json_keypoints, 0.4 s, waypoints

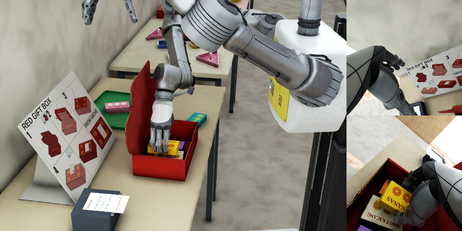R 483 -27 82, -1 0 -100, 26 97 0, 49, tips 13 17 134, 25 82 135, 6 82 135, -11 83 131. L 629 60 543, 0 0 -100, -100 0 0, 104, tips 9 10 133, 25 -112 135, 6 -113 135, -11 -113 131. Base. Camera 533 1316 895, -5 -88 -46, -100 6 0
{"right": {"points": [483.9, -27.2, 201.6, 474.2, -60.9, 81.7, 491.9, 6.0, 81.5], "thumb": [13.0, 16.8, 133.8], "index": [25.0, 81.9, 135.3], "middle": [6.5, 82.5, 135.3], "ring": [-11.0, 83.1, 131.2]}, "left": {"points": [629.1, 60.1, 662.9, 566.9, 60.3, 543.0, 690.6, 60.3, 542.7], "thumb": [8.8, 9.9, 133.1], "index": [24.9, -112.5, 134.9], "middle": [6.5, -112.6, 135.3], "ring": [-11.4, -113.2, 131.3]}, "base": [0.0, 0.0, 0.000]}

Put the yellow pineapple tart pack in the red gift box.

{"right": {"points": [484.4, -27.0, 174.2, 474.4, -60.4, 54.6, 492.2, 4.5, 53.9], "thumb": [13.0, 16.7, 133.8], "index": [24.9, 82.0, 135.3]}, "left": {"points": [629.2, 59.6, 662.8, 567.1, 60.0, 543.0, 690.8, 59.9, 542.6]}, "base": [0.1, -0.6, 0.000]}
